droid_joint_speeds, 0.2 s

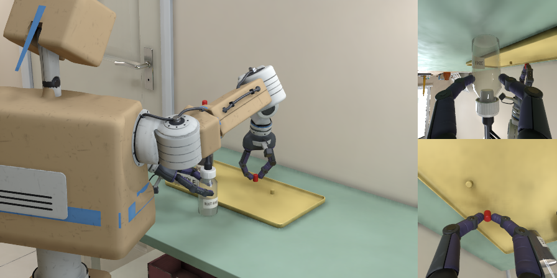R joints 106 28 -122 59 -61 23 7, 558 -336 44, 18 10 -98, -48 88 0, 12, tips 0 -14 146, 0 14 147. L joints 75 -7 -96 85 -18 -25 -7, 372 -247 75, 27 -84 -47, 95 31 0, 43, tips 0 29 145, 0 -31 146. Torso joints 417. Base. Camera -1236 -713 838, 90 26 -35, 28 -96 0

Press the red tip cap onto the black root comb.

[0.46, 0.12, 0.16, 0.35, -0.43, 0.03, 0.14, 1.00, 0.000, 0.032, -0.015, 0.000, -0.052, -0.025, 0.00, 0.00, 0.00, 0.00, 0.00, 0.00, 0.00, 0.77, 0.000, 0.000, 0.000, 0.000, 0.000, 0.000, 0.000, 0.000, 0.000, 0.00]
